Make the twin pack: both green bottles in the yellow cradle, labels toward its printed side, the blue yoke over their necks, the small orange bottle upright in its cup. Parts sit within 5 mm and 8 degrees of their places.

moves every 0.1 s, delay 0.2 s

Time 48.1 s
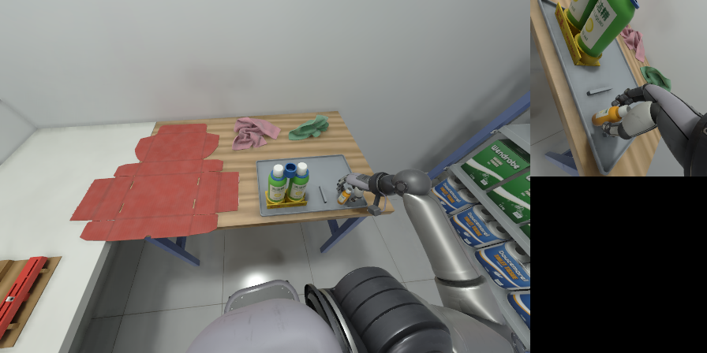C554 R566629326500600500448500586027t513518604i520559605m506558606r492534555e595608239

Rt500499500i500495500m500499500
Ri500495500
Rt500505499i500499499m499497499
Rt501512498i499498499m499495498r500500498
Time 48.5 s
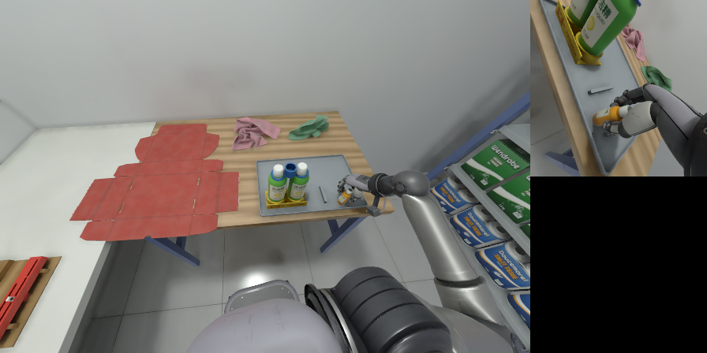C554 R566630326500600500448500586021t513520605i520554606m506553606r492534555e595608239

R499496500t501510498i499499499m500496498
R499491500t501509498i499497499r500500497
R498483498t500510498i499495499m500495498
R497475494r500500498
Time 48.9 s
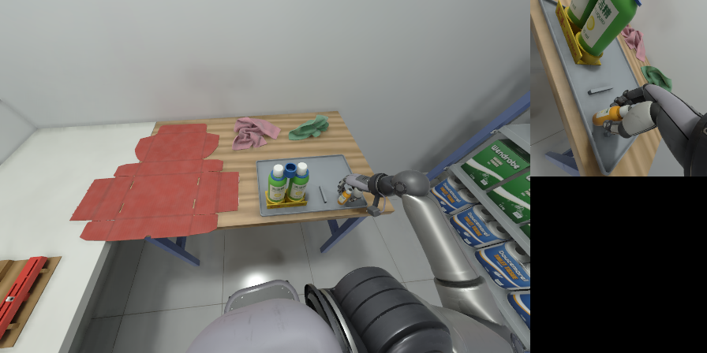C554 R566629326500600500448500586019t513522605i520554605m505553605r492534553e595608239

R492466489r500500498e503496505
R486457485499501500500r500500498e504495508
R477451485r500500498e507490514
R467446486499502500500e510483523
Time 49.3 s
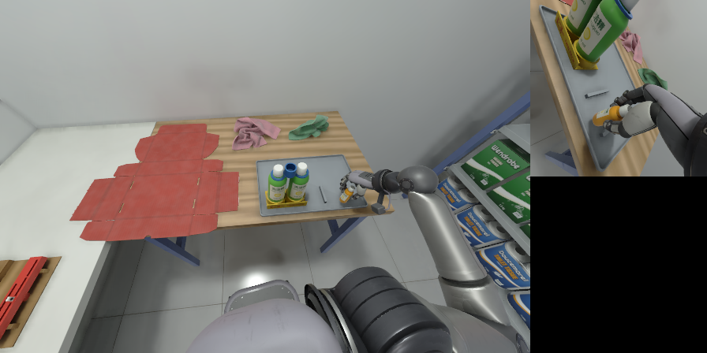C554 R565623325500600500448500586019t513522605i520554606m505553605r492534551e595607240

R459445489500502500500t501511497i500495498m500494498r500501498
R453446492500502500500t501513497i500494498
R449448496500502500500t501514496m500493497
R445451499500503500500t501515496i499493498r500501499
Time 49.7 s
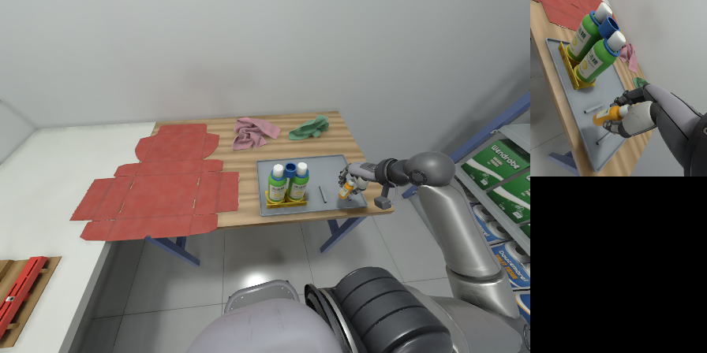C554 R556607320500600499450500586019t513522605i520553605m505553605r492534549e598602246

R443454503
R441458507500503500500t501514496
R441464512r499501499
R444471516500502501500
